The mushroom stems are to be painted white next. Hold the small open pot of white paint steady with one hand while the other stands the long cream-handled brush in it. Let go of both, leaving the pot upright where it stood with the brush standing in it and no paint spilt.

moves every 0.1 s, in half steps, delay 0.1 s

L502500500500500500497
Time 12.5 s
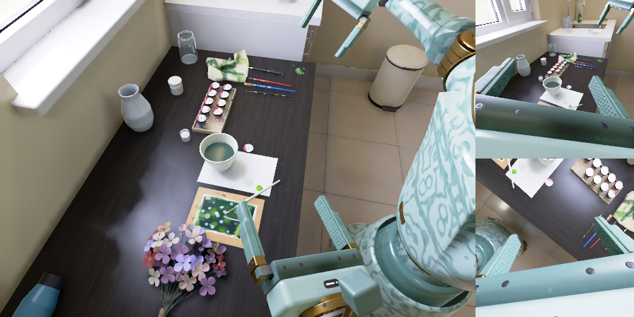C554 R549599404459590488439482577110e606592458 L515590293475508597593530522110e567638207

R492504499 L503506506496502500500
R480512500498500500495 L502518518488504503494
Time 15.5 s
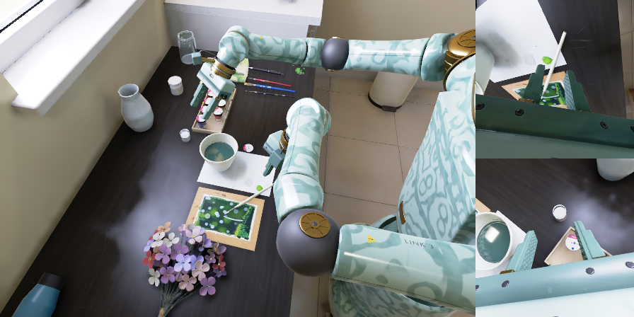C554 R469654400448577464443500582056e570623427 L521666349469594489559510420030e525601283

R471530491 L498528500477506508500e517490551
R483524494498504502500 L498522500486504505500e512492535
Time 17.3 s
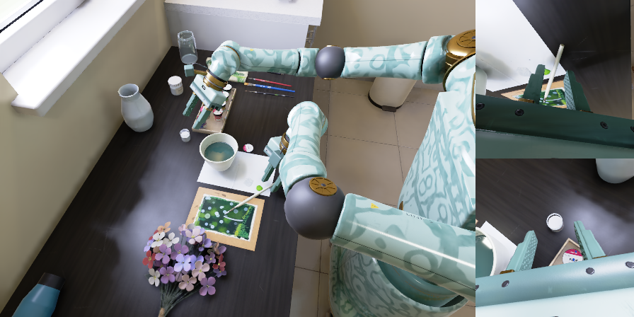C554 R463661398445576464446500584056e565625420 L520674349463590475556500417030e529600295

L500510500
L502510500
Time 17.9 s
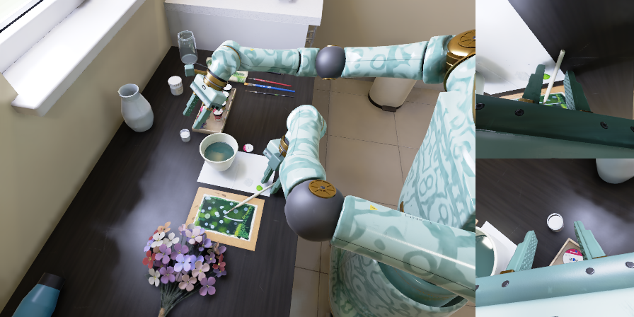C554 R463661398445576464446500584056e565625420 L520676349463590476556501417030e529602295

hold
hold
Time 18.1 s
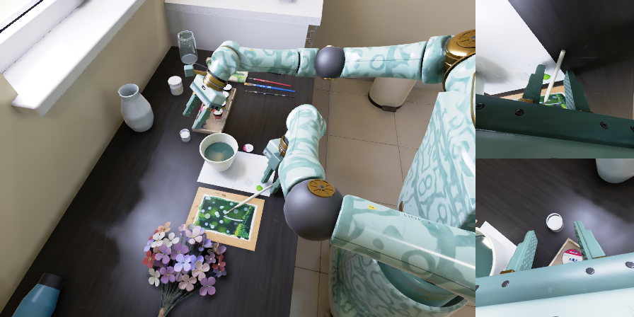C554 R463661398445576464446500584056e565625420 L520676349464590476556500417030e529602295

hold
L500500500500500500470
L502498500
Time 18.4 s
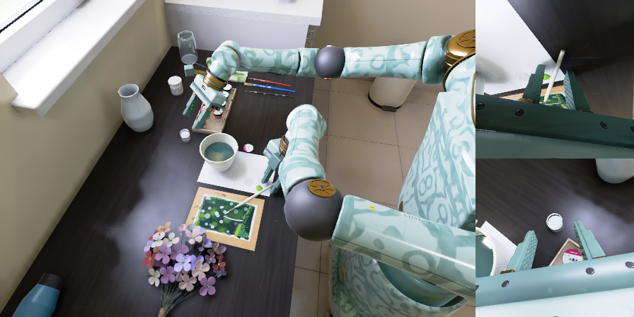C554 R463661398445576464446500584056e565625420 L520676349464590476556500417030e529602295

hold
hold
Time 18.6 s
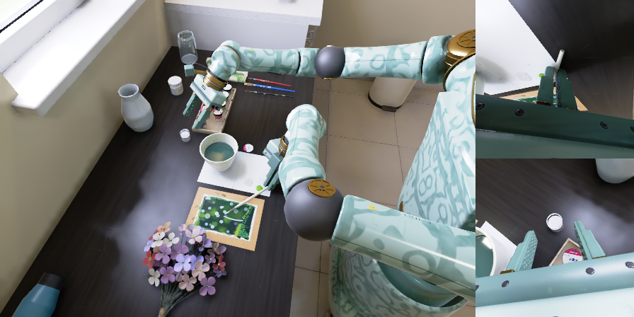C554 R463661398445576464446500584056e565625420 L520676349464590476556500417005e529602295

L500498500
hold
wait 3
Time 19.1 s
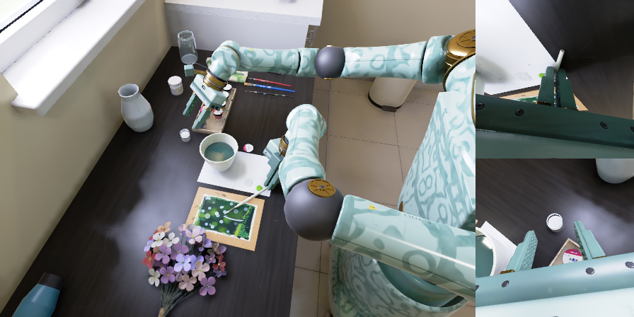C554 R463661398445576464446500584056e565625420 L520676349464590476556500417004e529602295

hold
L502498498
hold
L502498500
hold
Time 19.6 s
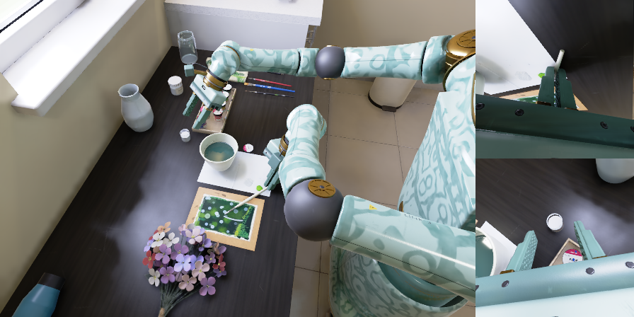C554 R463661398445576464446500584056e565625420 L520676349464590476556500417004e529601295

hold
R495508490 L498480502502498500500
R488520483500498500500 L492460505508494499500
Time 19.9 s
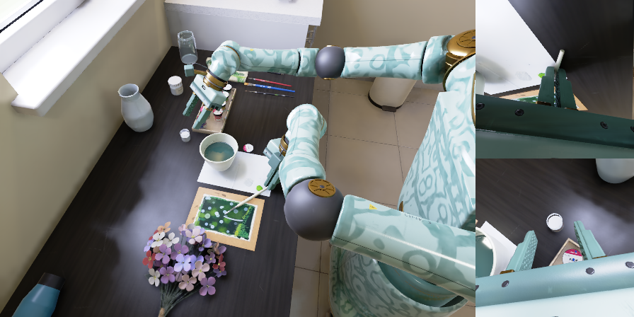C554 R463661398445576464446500584056e565625420 L520676349464590476556500417004e529601295

R484530482 L485450508518488498500
R482538484 L477446512526482499500
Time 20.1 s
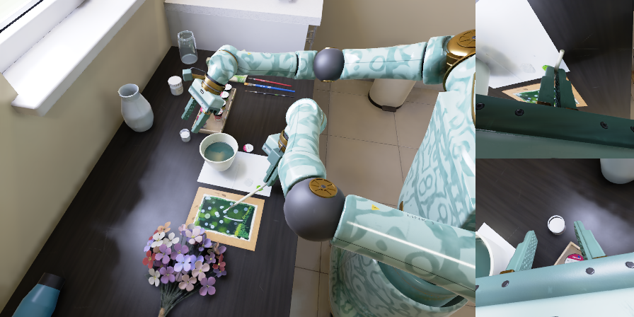C554 R461664396446576464445500583056e564625418 L519671350465591478559504419004e529599294

R482538486 L473446515530482497500
R485530489 L470446517530482495500
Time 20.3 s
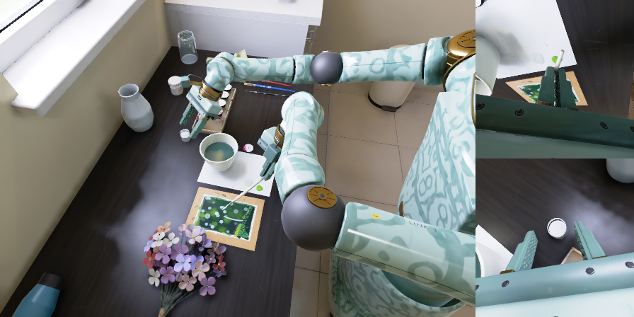C554 R459669394446576464445500583056e562625414 L516665351467593486565512425004e527597290

R491520491 L464448520530482495500
R495512494 L460450522530482497500
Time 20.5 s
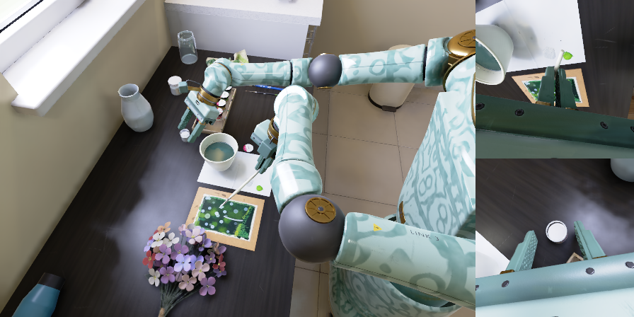C554 R457671393446576464445500583056e560624410 L513659353470595494570518431004e526596286

R498506498 L458452522532482497500
R500500498500500500470 L456454521532482495500e495516472
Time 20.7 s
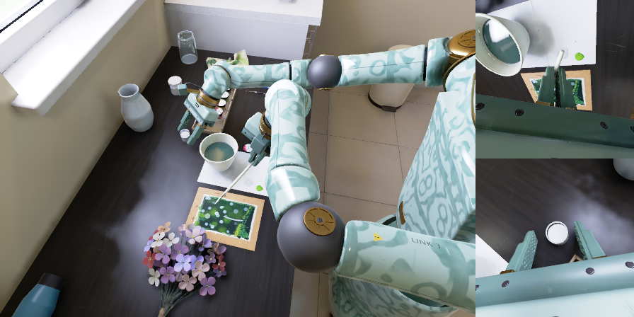C554 R457673393446576464445500583056e559624408 L508653356471596503575525439004e525596283

L454458523532484495500
L452460523532484495500
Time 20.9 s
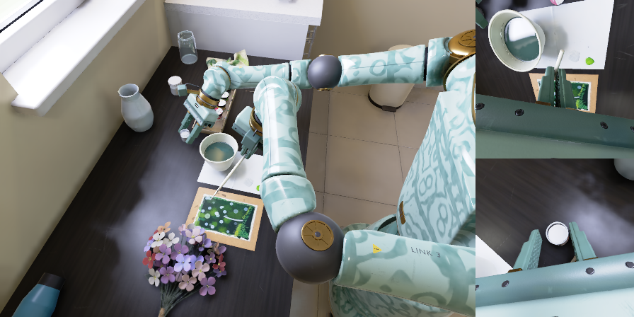C554 R457673393446576464445500583029e559623407 L503649358473595513580530447004e524597280

L452460525532484495500
L450462525532486495500
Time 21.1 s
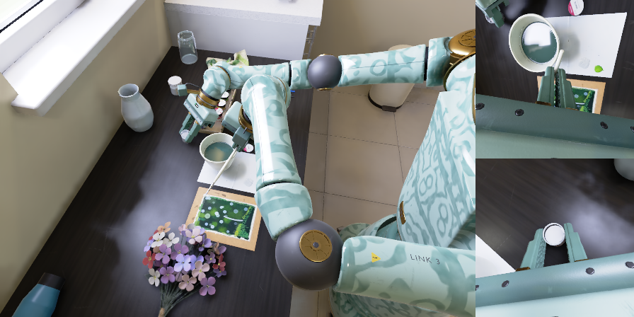C554 R457673393446576464445500583028e559623407 L498644361474594523583533456004e524599278

L450464525531486493500
L450466525533484493500
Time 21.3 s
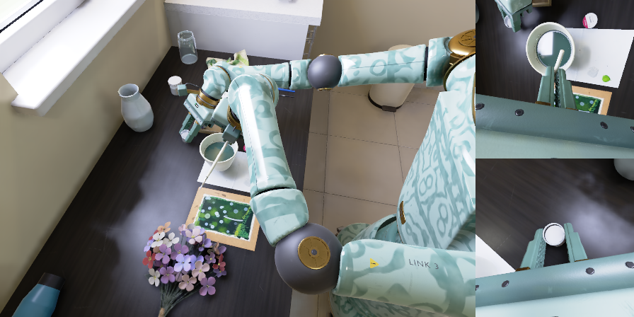C554 R457673393446576464445500583028e559623407 L492640364475591532586536465004e524601277

L452470525533484493500
R500500500 L452472525531486493500
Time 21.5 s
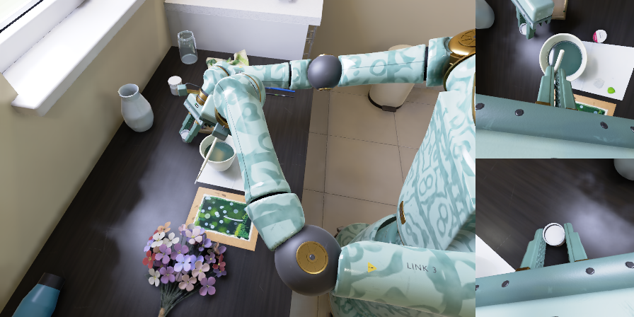C554 R457673393446576464445500583028e559623407 L486637367476588542590537475004e524602277

L454474525531486491500
L454476523533484491500
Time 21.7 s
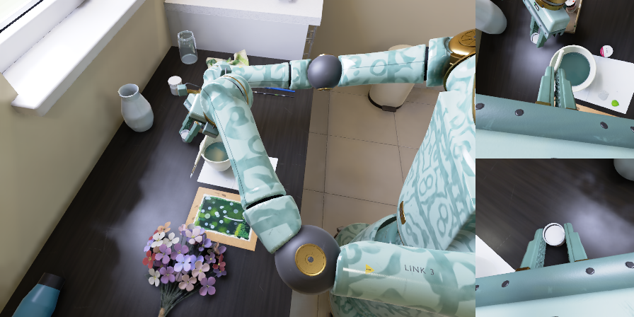C554 R457673393446576464445500583028e559623407 L481634370477583550592536484004e525604278

L456480523533484491500
L458482524533484491500
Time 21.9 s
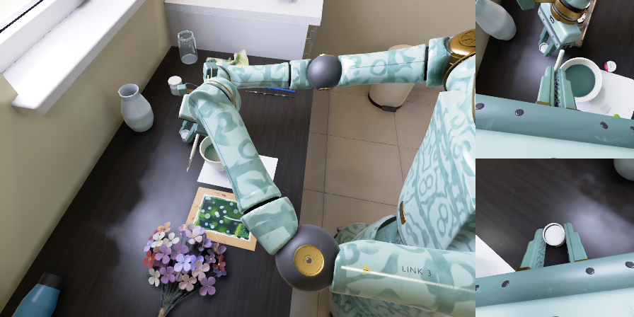C554 R457673393446576464445500583028e558623406 L476632372477577559594533494004e525607279

L460484522533484491500
L462486520531486491500
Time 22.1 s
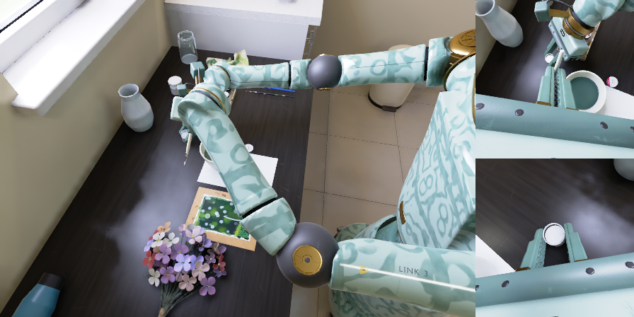C554 R457673393446576464445500583028e558623407 L471630375476570567595530503004e526609281

L466488520531486489500
L468492519533484489500
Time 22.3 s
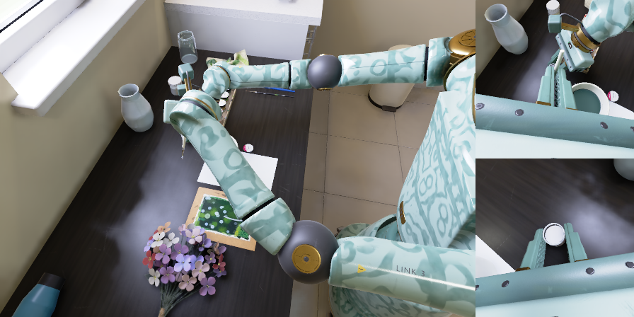C554 R457673393446576464445500583028e558623407 L467629377475563573596525511004e526611283

L470494517533484489500
L472496517531484489500
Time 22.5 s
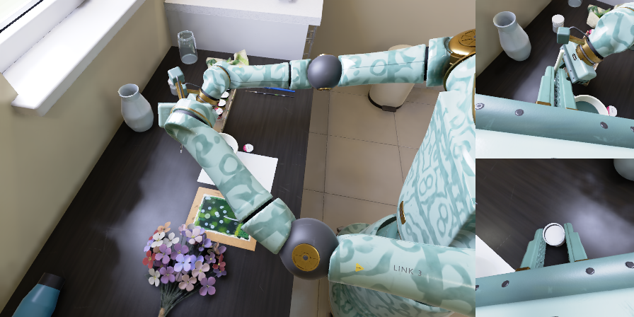C554 R457673393446576464445500583028e558623407 L464628379473555579596518520004e527613285

L476496517531484487500
L479500514531484487500
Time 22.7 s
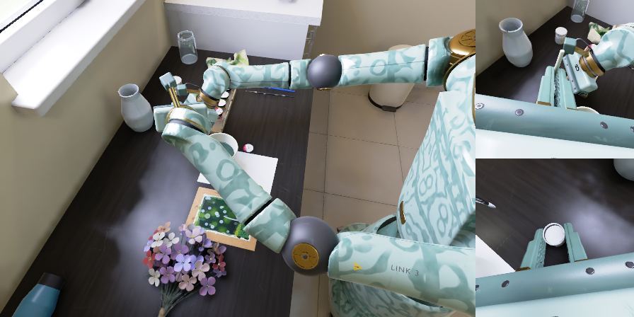C554 R457673393446576464445500583028e558623407 L461628381471547583596511527004e528616287

L481500512531484487500e514536517
L485502510531484487500e516536516
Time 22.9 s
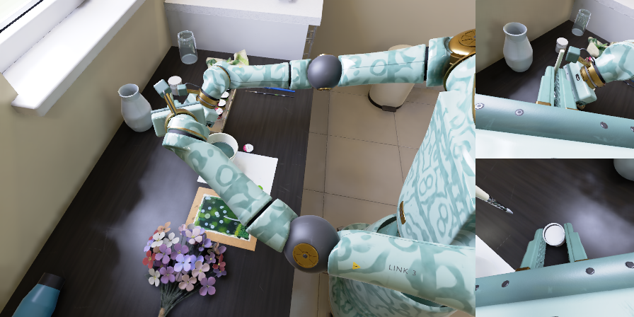C554 R457673393446576464445500583028e558623407 L458628382468538587594502534004e530618288

L489506507527486487500e515530511
L492504505523488488500
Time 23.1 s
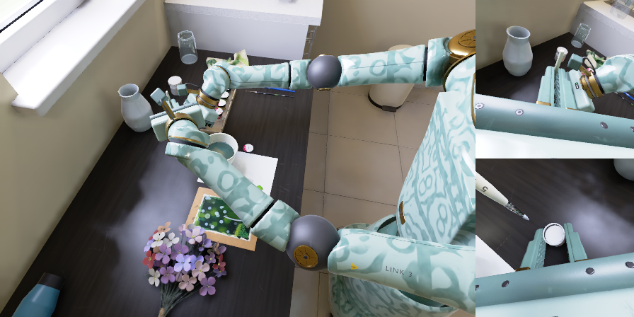C554 R457673393446576464445500583028e559623407 L457628384465530589592493539004e531622290

L497508506517492492500
L499508506512494495500
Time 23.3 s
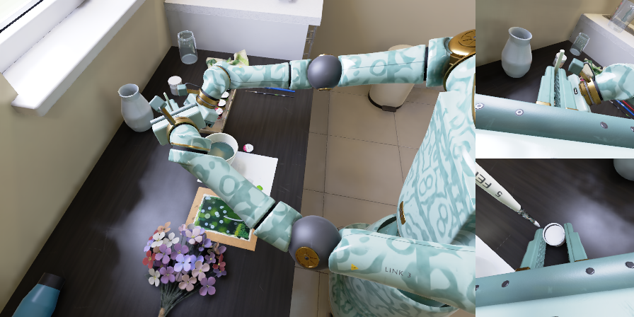C554 R457673393446576464445500583028e558623407 L456629384463525589590486541004e533625291

hold
hold
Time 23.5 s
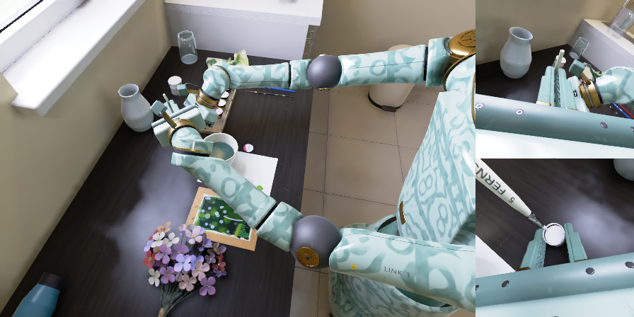C554 R457673393446576464445500583028e559623407 L456630385462522590589482542004e534626292

L500498500
hold
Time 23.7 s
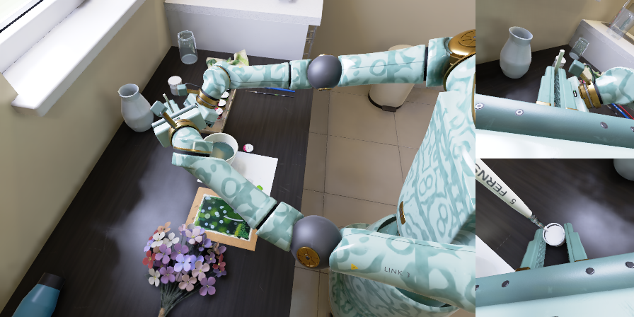C554 R457673393446576464445500583028e558623407 L456630385461522590589483543004e534627292

hold
L502508500
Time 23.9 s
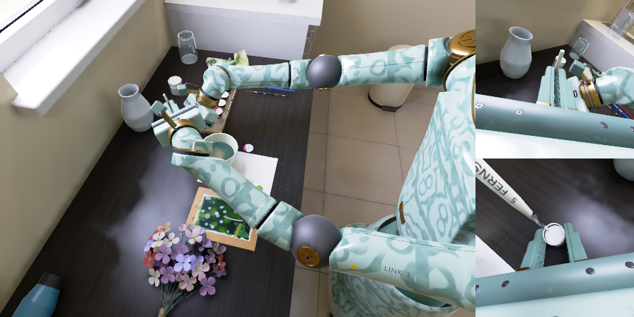C554 R457673393446576464445500583028e558623407 L456630385462522590589483542004e534626292

L500518500504500502500
L499528494510500499500
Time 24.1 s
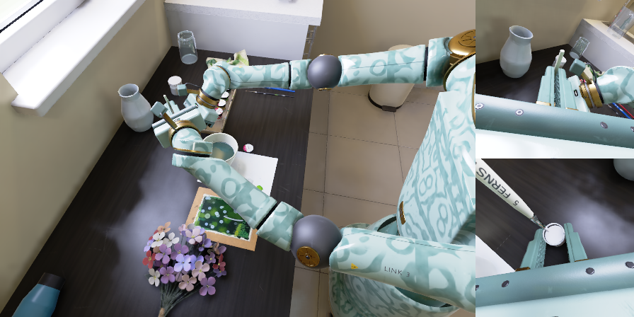C554 R457673393445576464445500583028e558623407 L456631385462522590589483542004e534627292

L497534486516500496500
L496536480522500496500
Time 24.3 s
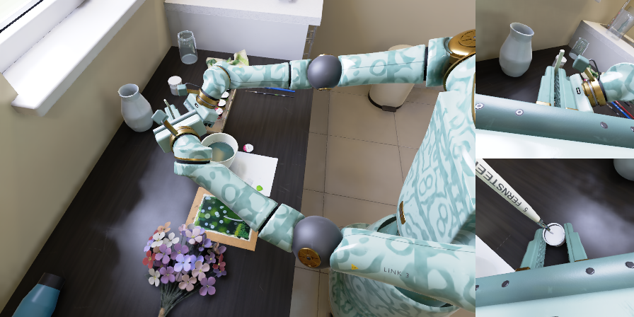C554 R457673393446576464445500583028e558623407 L455635384462518591589480541004e535628293

L496538478525500493500
L496534480523500494500
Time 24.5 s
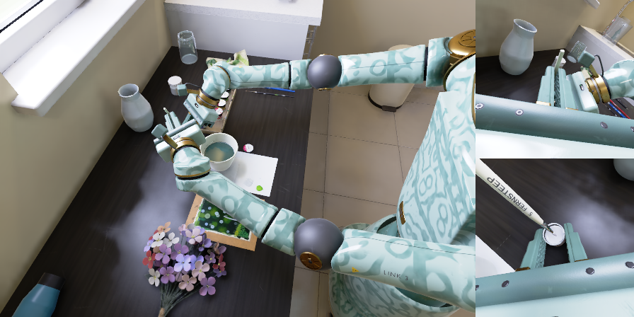C554 R457673393446576464445500583028e559623407 L455639382462511592588475539004e537631293

L496526484520498496500
L499514492512498497500
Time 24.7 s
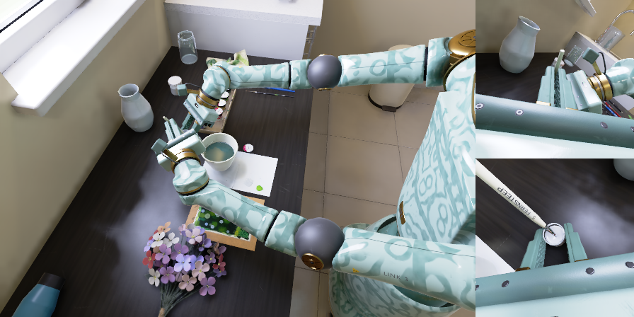C554 R457673393446576464445500583028e559623407 L454643380462504593588469537004e538633294

hold
hold
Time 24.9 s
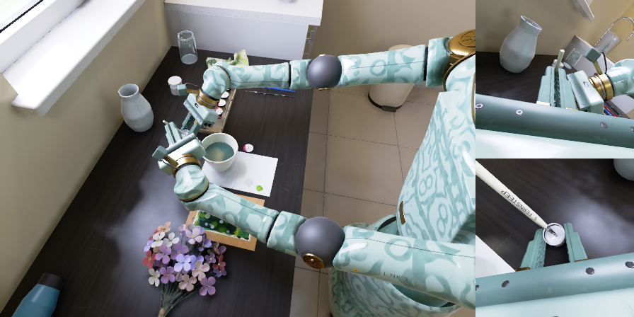C554 R457673393446576464445500583028e559623407 L454644379462501592587467536004e538633294

hold
L500498498
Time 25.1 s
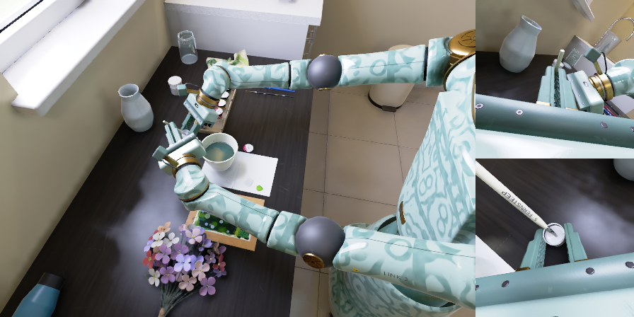C554 R457673393446576464445500583028e558623407 L454644379462501592587467536004e538633294

L500498498500502500540
L502498500500502500540
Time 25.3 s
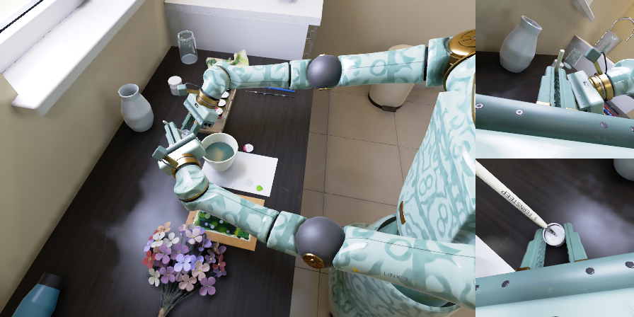C554 R457673393446576464445500583028e558623407 L454644379462501592587467536004e538633294

L502498500500500500540
L500498500500500502512
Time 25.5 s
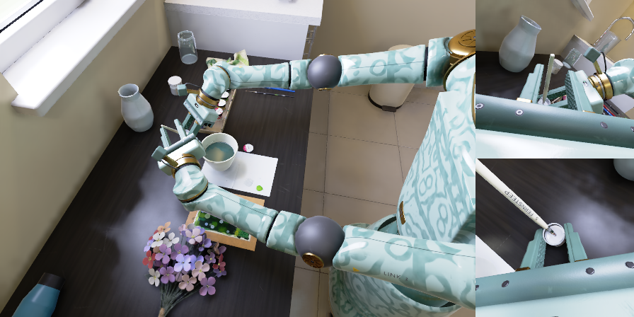C554 R457673393446576464445500583028e559623407 L454644379462501593587467536044e538632294

hold
L502498500500500500500
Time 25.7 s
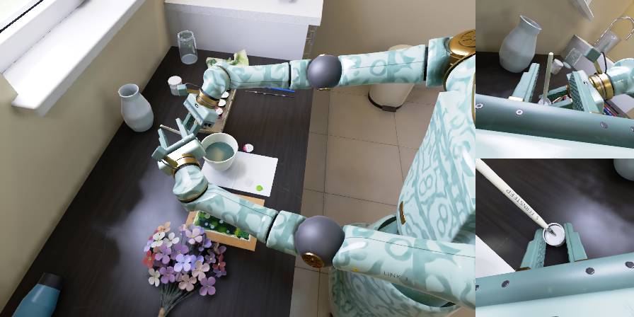C554 R457673393446576464445500583028e559623407 L454644379463501593588467536045e538632294

L505498485
L512496463
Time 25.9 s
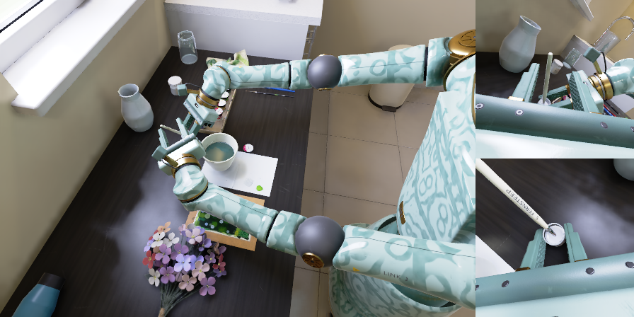C554 R457673393445576464445500583028e559623407 L454644379462501593587467536045e538632294

L526492437
L536482416
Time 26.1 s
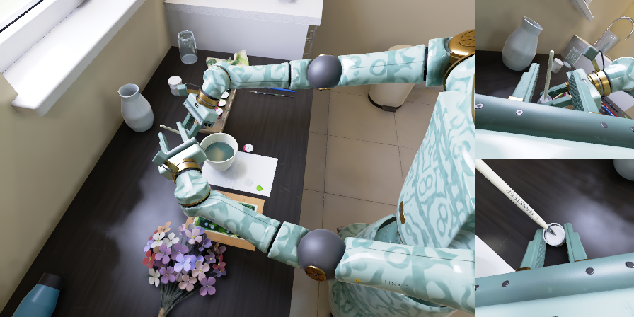C554 R457673393446576464445500583028e559623407 L456643374462501593587467536045e539638290

R500500500502500500528 L541474411e529564409
L538468418e526546421
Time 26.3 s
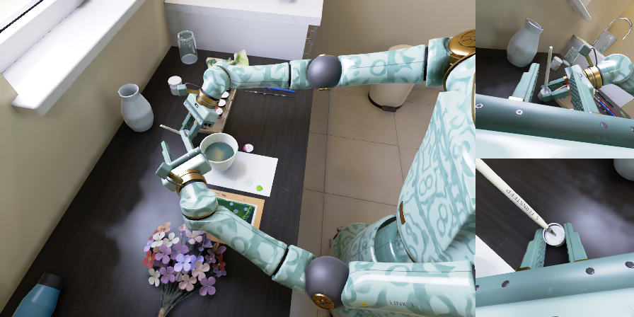C554 R457673393446576464445500583028e559623407 L460641364462501592587467536045e542646280

L529468433e518526436
L523470451
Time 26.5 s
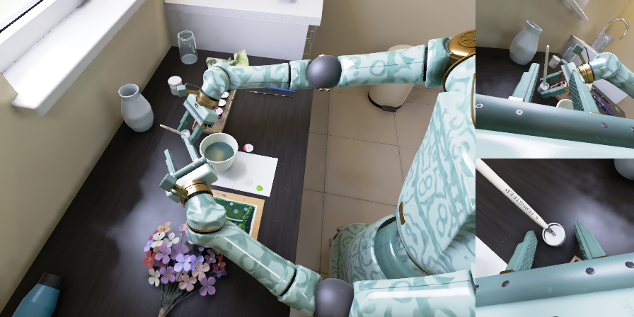C554 R457673393446576464445500583056e558623407 L463638356462501592587467536045e545652271

R506486503 L515478470
R517472510 L507492487
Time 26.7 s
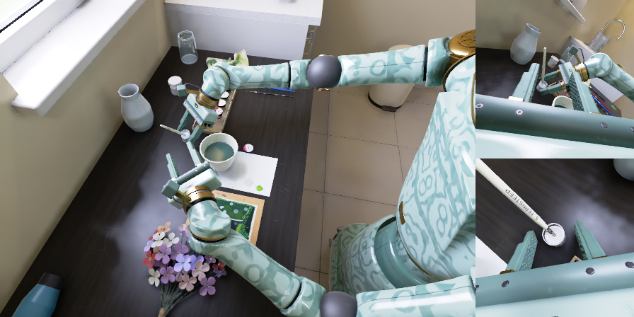C554 R457673393446576464445500583056e558623407 L466635351462501592587467536045e546653265

R526452519 L502498498
R534434523
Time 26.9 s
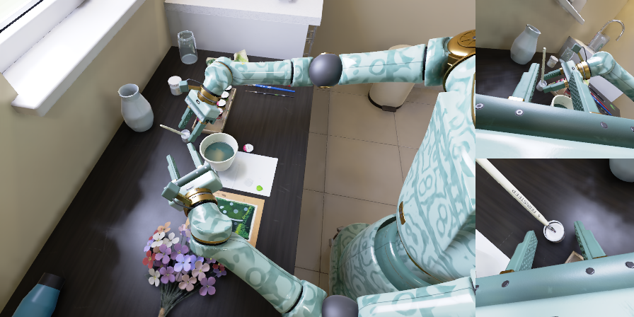C554 R459669395446576464445500584056e561625411 L466635350462501593587467536045e547654264

R536420522
R534414523
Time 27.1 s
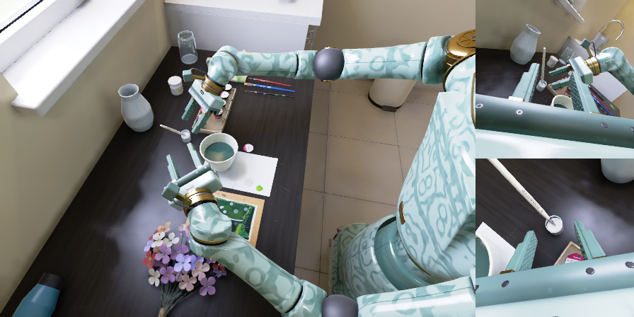C554 R463661397446576465445500584056e564625418 L466635350462501593587467536045e547654264

R530416519
R526422515498498500500
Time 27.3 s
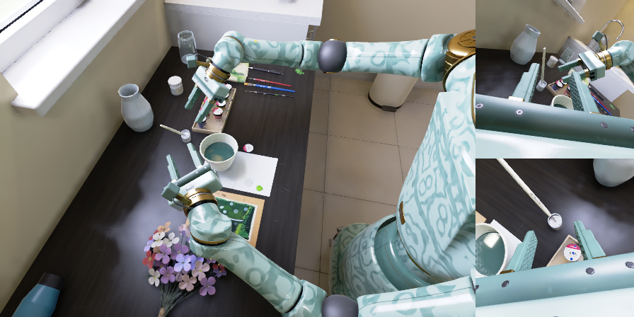C554 R466652400445576465445499584056e567623424 L466635350462501593587467536045e547654264

R519434510e508480519
R513450507
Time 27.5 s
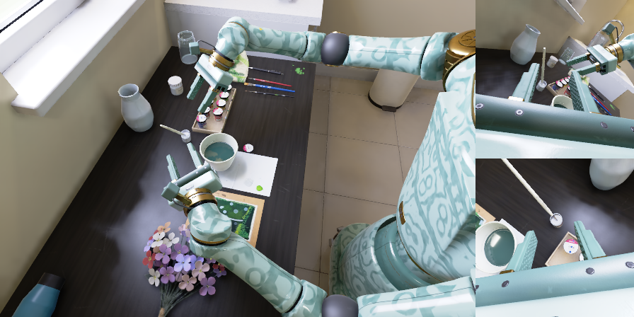C554 R469644401445576464445500583056e569620428 L466635350462501593587467536045e547654264

R509468505
hold
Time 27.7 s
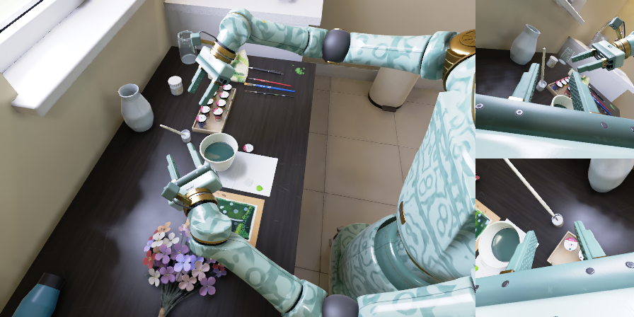C554 R470640402446576464445500583056e569618430 L466635350462501593587467536045e547653264

hold
hold
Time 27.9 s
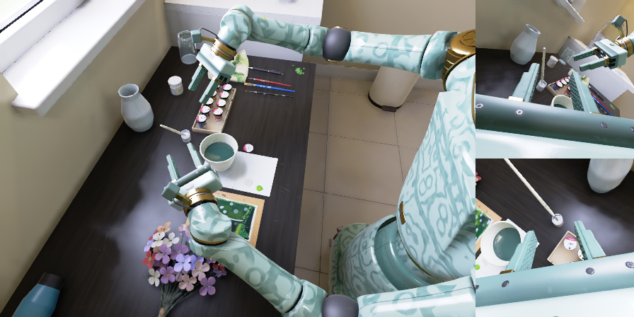C554 R470639402446576464445500583056e570617430 L466635350462501593587467536045e547653264

hold
hold
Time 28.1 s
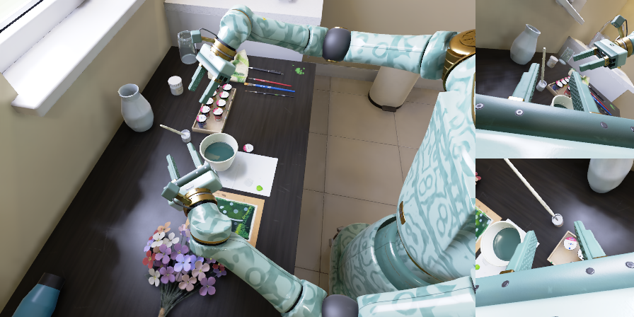C554 R470639402446576464444500583056e569617430 L466635350462501593587467536045e547653264

hold
hold
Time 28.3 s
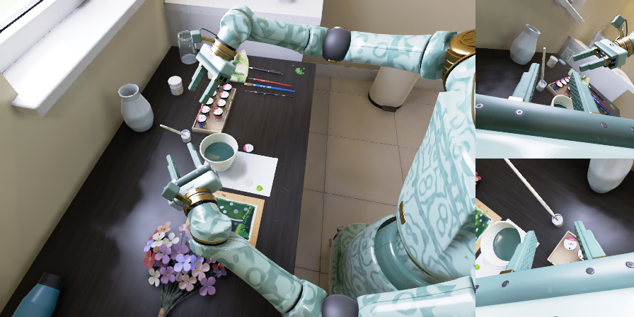C554 R470639402446576464444500583056e569617430 L466635350462501593587467536045e547653264

hold
hold
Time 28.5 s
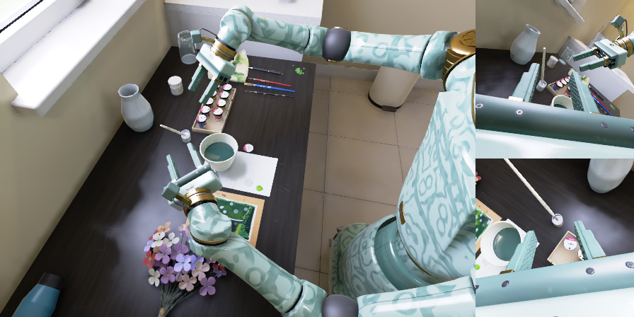C554 R470639402446576464444500583056e569617430 L466635350462501593587467536045e547653264

hold
hold
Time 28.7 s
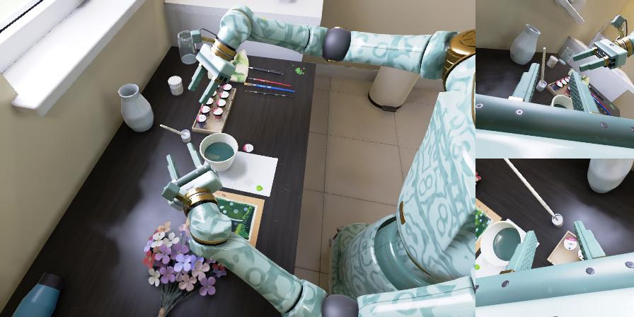C554 R470639402446576464444500583056e569617430 L466635350462501593587467536045e547653264

hold
hold
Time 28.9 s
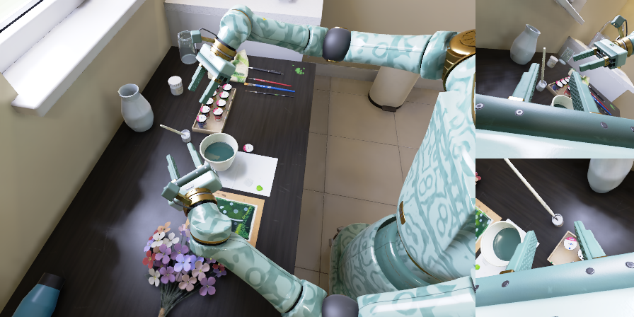C554 R470639402446576464444500583056e569617430 L466635350462501593587467536045e547653264

hold
hold
